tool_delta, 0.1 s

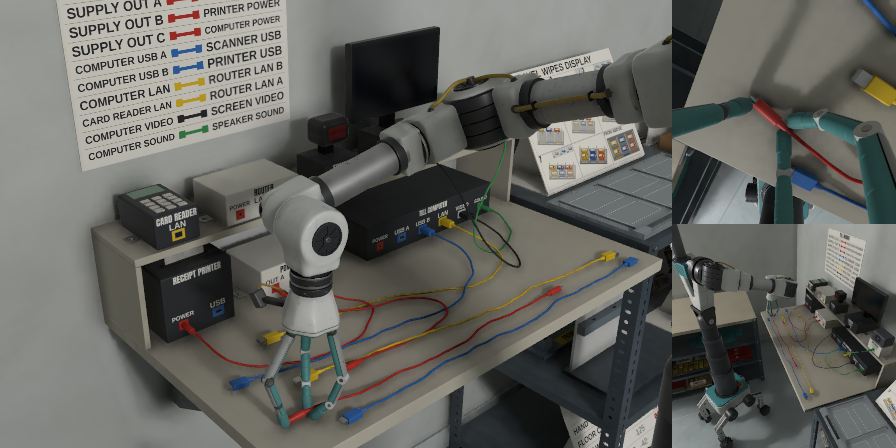R -48 758 972, -4 100 -4, 78 6 62, 26, tips 0 -41 200, 8 5 200, -7 4 200. Base. Camera 1621, 0 42 91, 100 1 0

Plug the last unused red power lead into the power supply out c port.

R500500500505500501500t500500500i500499500m500500500 B500500500
